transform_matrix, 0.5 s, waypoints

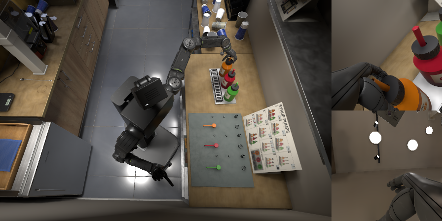R 353 -243 372, 80 -18 57, -57 3 82, 81, tips 13 -10 103, 18 89 104, 3 90 105, -11 90 102, -24 88 86. L 230 778 172, -2 -1 -100, -91 -42 2, 72, tips 13 6 105, 20 -77 106, 5 -80 105, -8 -34 55, -17 -32 50. Base. Camera 381 -273 1275, -25 33 -91, 81 58 -1
right matrix: 0.162 -0.572 0.804 0.353 0.983 0.027 -0.179 -0.243 0.081 0.820 0.567 0.372; gripper: 0.081; thumb: 0.013 -0.010 0.103; index: 0.018 0.089 0.104; middle: 0.003 0.090 0.105; ring: -0.011 0.090 0.102; little: -0.024 0.088 0.086
left matrix: 0.422 -0.906 -0.024 0.230 -0.906 -0.422 -0.007 0.778 -0.004 0.025 -1.000 0.172; gripper: 0.072; thumb: 0.013 0.006 0.105; index: 0.020 -0.077 0.106; middle: 0.005 -0.080 0.105; ring: -0.008 -0.034 0.055; little: -0.017 -0.032 0.050
base: 0.000 0.000 0.000

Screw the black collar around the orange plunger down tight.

right matrix: 0.162 -0.572 0.804 0.352 0.983 0.026 -0.179 -0.244 0.081 0.820 0.566 0.372
left matrix: 0.997 -0.080 0.002 0.234 -0.080 -0.997 -0.003 0.775 0.002 0.003 -1.000 0.177; gripper: 0.077; thumb: 0.014 0.006 0.104; index: 0.020 -0.084 0.105; middle: 0.005 -0.084 0.105
